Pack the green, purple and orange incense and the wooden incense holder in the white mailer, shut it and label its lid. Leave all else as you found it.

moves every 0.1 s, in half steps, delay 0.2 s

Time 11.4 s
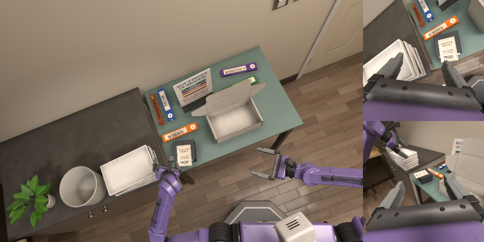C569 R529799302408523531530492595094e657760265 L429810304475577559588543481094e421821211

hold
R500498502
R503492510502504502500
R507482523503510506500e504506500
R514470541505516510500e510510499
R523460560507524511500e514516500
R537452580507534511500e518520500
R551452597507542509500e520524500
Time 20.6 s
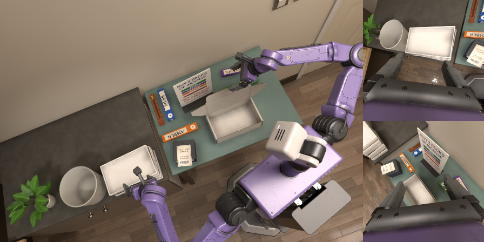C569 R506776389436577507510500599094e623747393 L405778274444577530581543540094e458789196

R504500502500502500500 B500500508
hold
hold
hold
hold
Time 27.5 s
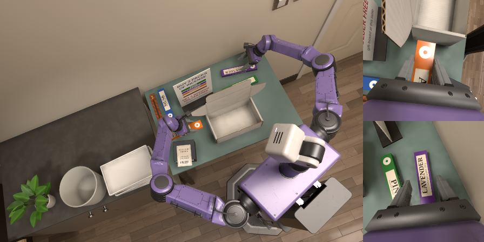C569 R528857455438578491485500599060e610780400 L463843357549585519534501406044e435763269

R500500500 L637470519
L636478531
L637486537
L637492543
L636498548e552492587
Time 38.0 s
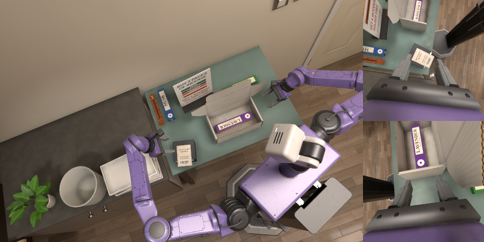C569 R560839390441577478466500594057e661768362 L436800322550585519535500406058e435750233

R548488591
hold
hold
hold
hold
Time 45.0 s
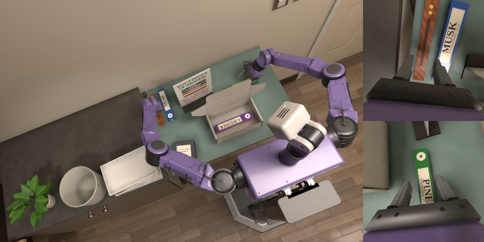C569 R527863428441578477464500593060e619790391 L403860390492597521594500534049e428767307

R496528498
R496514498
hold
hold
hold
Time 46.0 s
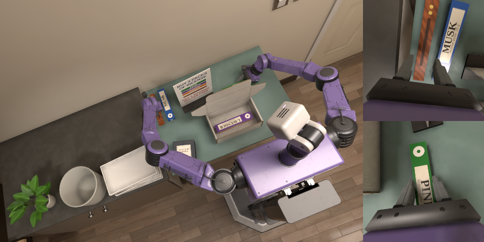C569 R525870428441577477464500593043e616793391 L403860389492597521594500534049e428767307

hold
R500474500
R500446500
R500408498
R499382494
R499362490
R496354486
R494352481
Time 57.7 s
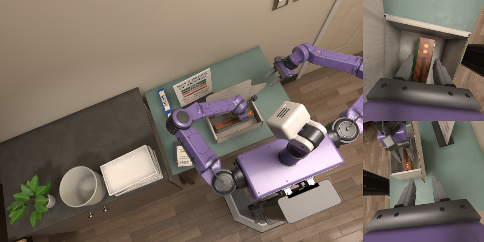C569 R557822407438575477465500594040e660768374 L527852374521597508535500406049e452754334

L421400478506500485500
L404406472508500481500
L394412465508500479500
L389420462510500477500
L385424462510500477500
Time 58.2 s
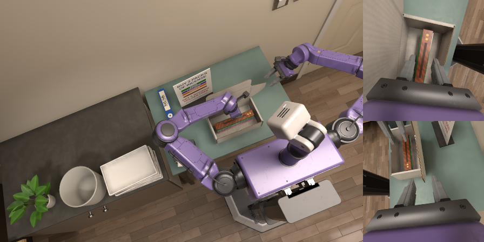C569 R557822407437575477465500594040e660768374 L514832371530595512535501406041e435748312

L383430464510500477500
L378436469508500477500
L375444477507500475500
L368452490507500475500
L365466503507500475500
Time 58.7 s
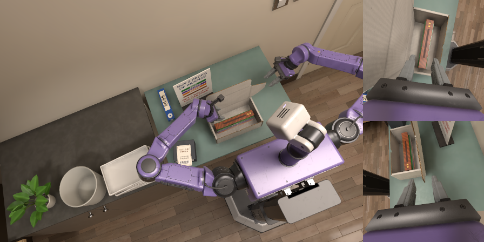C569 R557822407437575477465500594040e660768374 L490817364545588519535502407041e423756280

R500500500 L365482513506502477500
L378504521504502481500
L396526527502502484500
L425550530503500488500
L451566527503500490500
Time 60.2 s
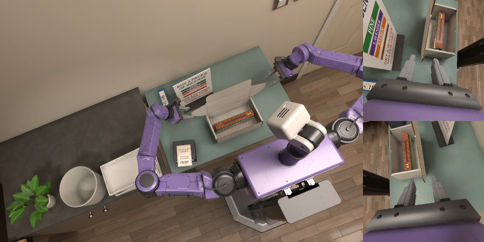C569 R557822407438575477465500594040e660768374 L456822369563574523534500406041e422763275

R497498508 L497500508 B496500500
R495498511 L495498511 B494500500
R494498515 L494498515 B493500500
R494500519 L492500519 B491500500
R492500523 L492500521 B490500500
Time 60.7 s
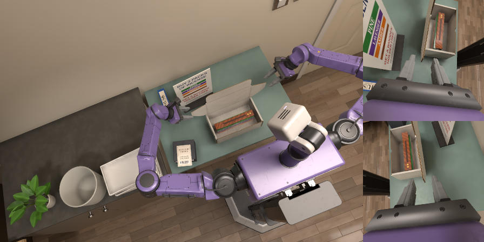C569 R557822406438575477465500594040e660768373 L457822369563574523534500406041e423762274

R491500525 L491500525 B489500500
R489500527 L491498527 B488500500
R487500530 L489500531 B487500500
R487500532 L488500534 B486500500
R488498536 L486500534 B485500500
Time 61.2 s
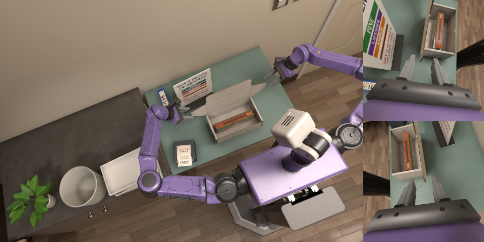C569 R557822406438575477465500594040e659767371 L457822369563574523534500406041e426761274

R486500538 L486500536 B485500500
R486500538 L486500538 B484500500
R484500540 L484500540 B483500501
R484500540 L484500542 B482500501
R484498540 L484498542 B483500500
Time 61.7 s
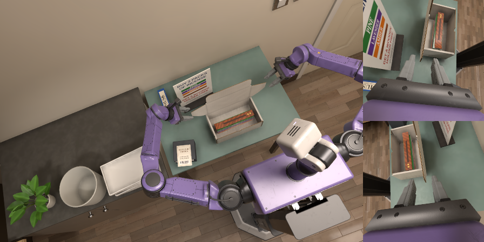C569 R557822406438575477465500594040e656767367 L457822368563574523534500406041e430760275

R484498540 L484498542 B483500500
R483500544 L482500542 B482500500
R483500544 L482502542 B482500500
R482500542 L484500542 B483500500
R484498540 L484500542 B483500500
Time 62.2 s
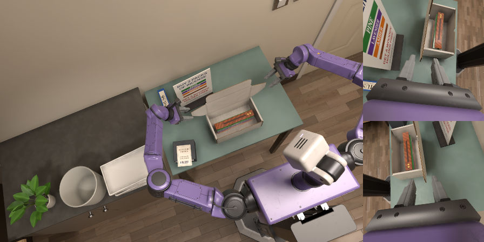C569 R557822406438575476465500594040e652767363 L457822368563574523535499406041e435760275

R484500540 L484500542 B483500500
R486500540 L484500540 B484500500
R486500538 L486498536 B485500500
R486502536 L486500536 B485500500
R486502534 L488500534 B486500500
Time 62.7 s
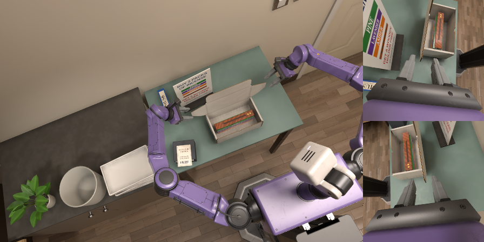C569 R557821406438575476465500594040e648768359 L456822368563574523535500406041e442761277

R487500530 L489500531 B488500501
R489498527 L489500529 B489500501
R491500527 L489500527 B490500500
R490500523 L490500523 B491500500
R492500519 L494500519 B492500500
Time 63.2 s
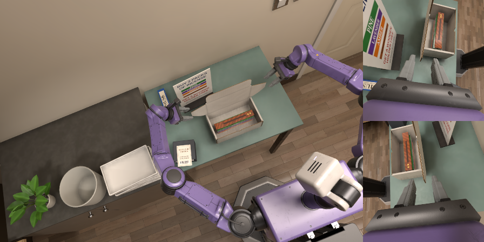C569 R556822406438575476465500594040e643768355 L456822369563574523535500406041e448763278

R494500517 L494500517 B493500500
R495500513 L495500513 B495500500
R497500510 L495500511 B497500500
B498500500
hold
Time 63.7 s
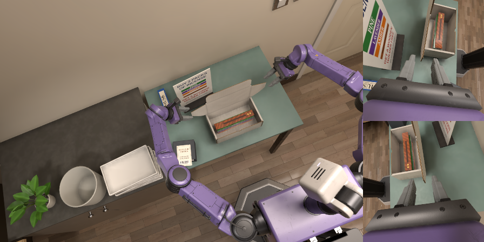C569 R556821406438575477465500594040e641769353 L456821369563574523535500406041e452765280

hold
hold
hold
Le496514496
Le493524491
Le491532491
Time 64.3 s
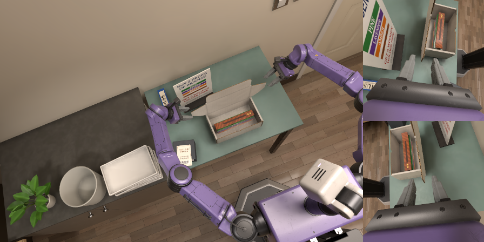C569 R556822407438575477465500594040e640769353 L456822369563574523535500406041e453765280

Re500502502 Le493534493
Le497536494
Le498534496
Le500534496
Le500530498
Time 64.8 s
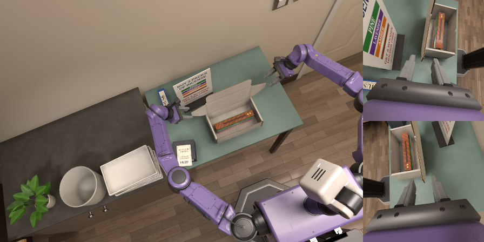C569 R556822407438575477465500594040e640769353 L456822369563574523535500406041e452772279

hold
hold
hold
hold
R481524492498500500500 L515514504
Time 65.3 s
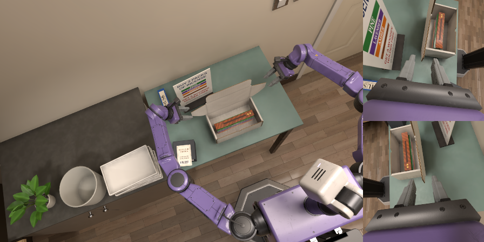C569 R556822407438575477465500594040e640769353 L456822369563574523535500406041e452776278

R464546484 L529530511498500498500
R451560477496500500500 L540544514
R454556481 L542548516
R468538487 L538544514
R483520494 L531536511
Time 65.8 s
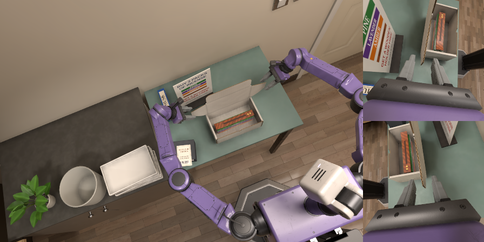C569 R550829404438574475465502594040e636773354 L461827371563574522535499406041e453778279

L521522506
hold
hold
hold
hold
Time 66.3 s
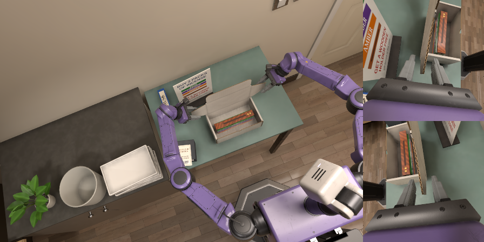C569 R548832403437574475465502594040e635774354 L465832372563574522535499406041e454781280

R500498500500500500460 L500498500500500500460
hold
hold
hold
R502500498
hold
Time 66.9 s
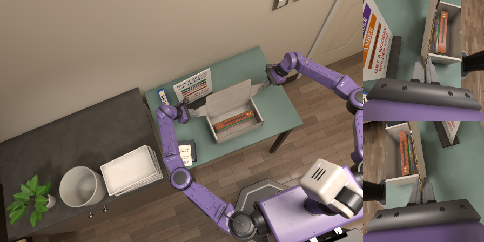C569 R548832403437574475465502594006e635774354 L465832373563574522535499406007e454781280

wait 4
R500500498
R502500496
hold
hold
hold
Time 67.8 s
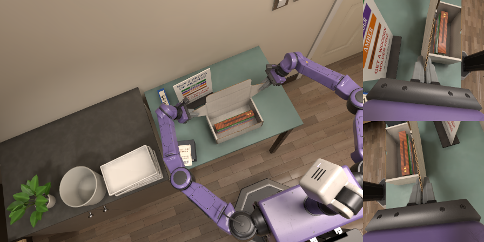C569 R548832403437574476465502594006e636774354 L465832373563574522535499406007e454781280

hold
R501500492500516498500 L503500492500484500500
R504500485500532498500 L506500485500470502500
R506500477500544498500 L510500479500456502500
R505500473500548500500 L512500477500452502500e454518408
R503500474500550500500 L514500478498450500500e462514414
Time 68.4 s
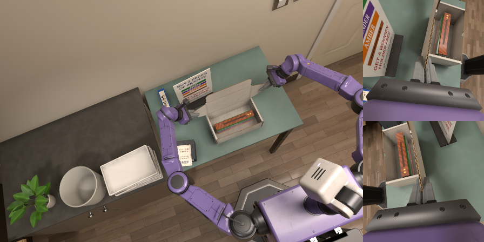C569 R549832401435574484478501597006e643773352 L466832371560574530546499411007e449782272

R499500476500550500500 L514498482498450500500
R499500476500550498500 L516500484498450500500
R497500476498550498500 L518500484498450500500
R495500476498550498500 L520500484498450500500
R493502477498550498500 L520500484498450500500
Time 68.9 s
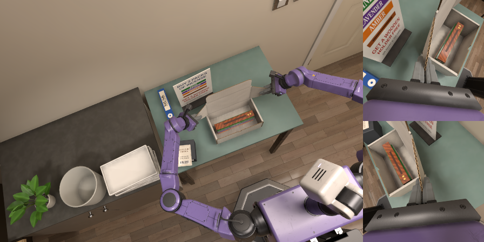C569 R549832396434574508512501599006e654768349 L469832367545575549574499432007e442783257

R491502477498550498500 L521500486500450500500
R491502477500550498500 L521500490500450500500
R489502477500550498500 L523500491500450500500
R487502477500550498500 L523500493498450500500
R486502479500552498500 L525502491500450500500
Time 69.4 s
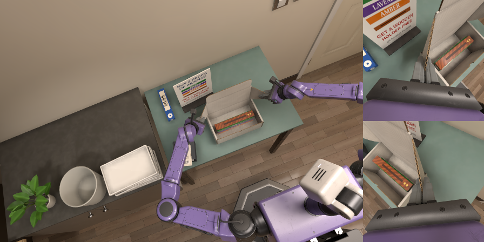C569 R548832392440574530545501589006e654760348 L473832364526575562593500462007e440781249

R486504479502552500500 L525502493502450502500
R484506480504550502500 L525504493504450502500
R484506480506550503500 L525506493508450503500
R484508480509550505500 L525508493510452503500e508526519
R484510480511548507500 L527510493512452503500
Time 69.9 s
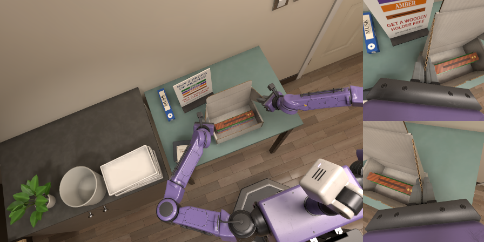C569 R545832387454573551573499568006e648760350 L477832363502573569600501496007e440782250

R484510480513548509500 L528510495516454502500
R484512480515546510500 L526512495518454502500
R484514482517546512500 L526514495520456502500
R486516481520542514500 L524516495524458501500
R492522481526532515500 L519522490531470505500
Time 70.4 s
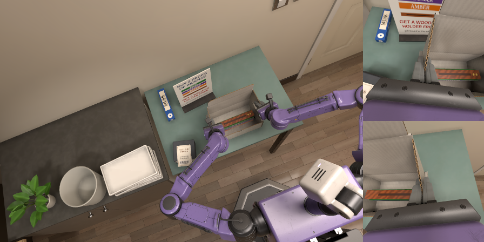C569 R542834383469564570591499541006e634762354 L483834362477564574596501529007e443788256

R500528480534518516500 L514528484537484510500
R506534479542508518500 L510532481544494513500
R508534481544500517500 L508534481544500515500
R508536483546494513500 L504536481542506520500
R511534487543490509500 L500534484538510520500
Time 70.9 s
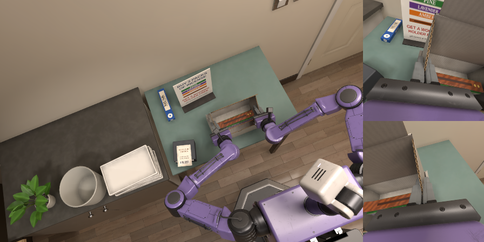C569 R541839379473541587596503529006e620766354 L485839359464541584591497540007e446796257

R509524491531492507500 L501526488526510517500
R506514495516494502514
R502506498506498501500
hold
hold
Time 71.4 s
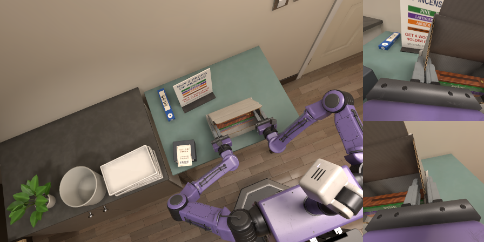C569 R542843377466522592594501534020e612770353 L486843357466521591594499535007e447800254

hold
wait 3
R500500504
hold
hold
hold
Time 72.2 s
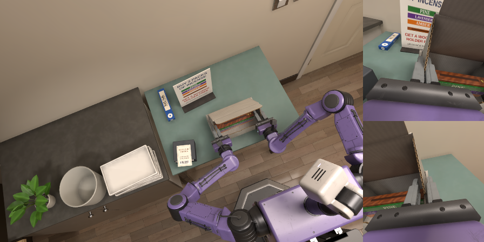C569 R543843378466521592594501534020e612770353 L486843357466521592594499535007e447800254

hold
R513492468
R523484435
R528478410498498498500
R522472405498494496500
R500462409493486491500
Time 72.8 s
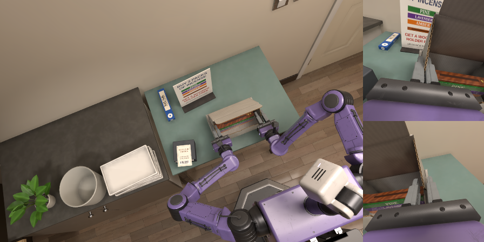C569 R545841370466522591594501535020e610768353 L486843357466521592594499535007e447800254

R476448412488478485540
R453434419486470479540
R438424426485466473540
R429418437485464471515
R428414447483464470500
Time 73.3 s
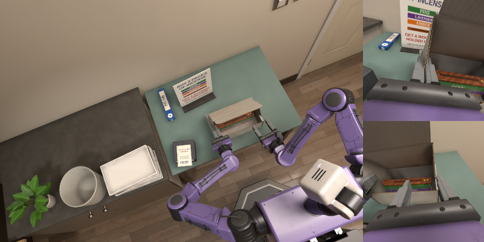C569 R541831353456533584587494548072e610759352 L486843357466521592594500535007e447800254

R431414459483464470500
R438416470482464468500
R444418484482464468500
R449422493482464468500
R456428505483464470500
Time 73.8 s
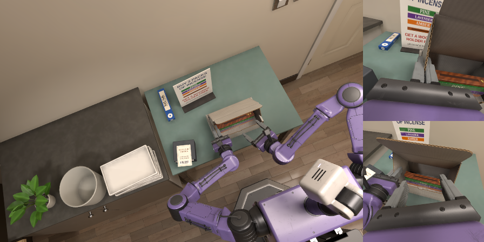C569 R528814344447552567571483569076e619751352 L486843357466521591594500535007e447800254

R461434512483464470500
R466440520481464472500
R471446525481464472500
R473454531481462472500
R476460537483462472500
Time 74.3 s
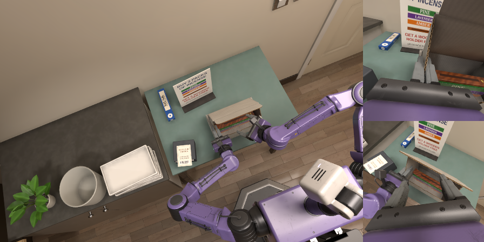C569 R520801347447571546547479586076e626746351 L486843357466521591594500535007e447800254

R476466541483460474500
R478472543483460476500
R479480545485458475500
R481486546485458477500
R481494548487456477500
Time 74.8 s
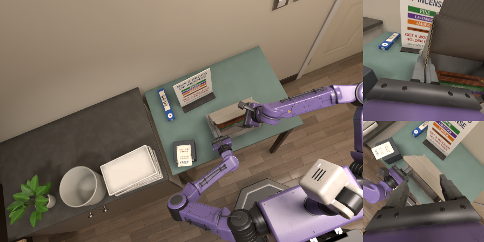C569 R515794355452584524519484597076e625745350 L486843357466521591594500535007e447800254

R481502550490454479500
R481514550492454481500
R482526552492454483500
R484542554496454482500
R486554554498456484500
